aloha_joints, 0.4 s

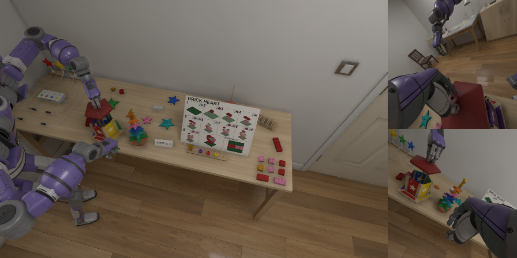R joints 121 74 -101 123 89 -47 -2, 444 -199 973, 0 -1 -100, 64 77 0, 12, tips 15 34 124, 24 61 125, 6 60 125, -10 40 66. L joints 134 64 -112 122 110 -47 -28, 412 134 994, 0 0 -100, -23 97 0, 19, tips 15 -30 124, 24 -64 125, 6 -64 125, -10 -43 56. Torso joints 431. Base. Camera 621 -831 1909, 21 55 -80, 94 -34 2
[2.333, 1.115, -1.959, 2.132, 1.922, -0.813, -0.492, 0.20, 0.015, -0.030, 0.124, 0.024, -0.064, 0.125, 0.006, -0.064, 0.125, -0.010, -0.043, 0.056, 2.109, 1.288, -1.763, 2.140, 1.552, -0.825, -0.037, 0.12, 0.015, 0.034, 0.124, 0.024, 0.061, 0.125, 0.006, 0.060, 0.125, -0.010, 0.040, 0.066, 0.431, 0.000, 0.000, 0.000]

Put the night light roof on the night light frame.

[2.285, 1.104, -1.970, 2.146, 1.894, -0.780, -0.525, 0.05, 0.017, -0.047, 0.119, 0.022, -0.054, 0.122, 0.006, -0.056, 0.122, -0.010, -0.042, 0.056, 2.107, 1.288, -1.765, 2.139, 1.551, -0.822, -0.038, 0.13, 0.015, 0.033, 0.124, 0.024, 0.061, 0.125, 0.006, 0.061, 0.126, -0.010, 0.041, 0.065, 0.432, 0.000, 0.000, 0.000]
